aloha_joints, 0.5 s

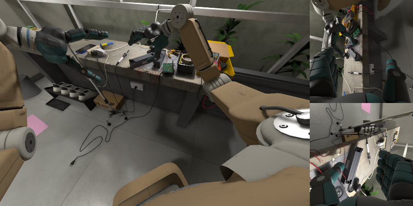R joints 55 41 96 58 -85 -8, 752 -232 118, 62 43 -65, 53 38 76, 105, tips 0 -68 180, 43 63 183, 14 63 183, -14 63 183, -43 63 183. L joints 67 23 83 79 -97 -15, 674 12 159, 10 -84 -54, -46 44 -77, 156, tips 0 96 181, 43 -93 184, 14 -93 184, -14 -93 184, -43 -93 184. Torso joints 222. Camera 160 -33 390, 57 -27 -78, -42 -91 0
[1.166, 0.408, 1.448, 1.379, -1.685, -0.270, 1.00, 0.000, 0.096, 0.181, 0.043, -0.093, 0.184, 0.014, -0.093, 0.184, -0.014, -0.093, 0.184, -0.043, -0.093, 0.184, 0.952, 0.722, 1.671, 1.019, -1.486, -0.139, 0.67, 0.000, -0.068, 0.180, 0.043, 0.063, 0.183, 0.014, 0.063, 0.183, -0.014, 0.063, 0.183, -0.043, 0.063, 0.183, 0.222]

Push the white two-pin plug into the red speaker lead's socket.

[1.166, 0.408, 1.448, 1.379, -1.685, -0.270, 1.00, 0.000, 0.096, 0.180, 0.043, -0.094, 0.184, 0.014, -0.094, 0.184, -0.014, -0.094, 0.184, -0.043, -0.094, 0.184, 0.927, 0.712, 1.675, 1.009, -1.469, -0.150, 0.62, 0.000, -0.063, 0.180, 0.043, 0.059, 0.183, 0.014, 0.059, 0.183, -0.014, 0.059, 0.183, -0.043, 0.059, 0.183, 0.222]
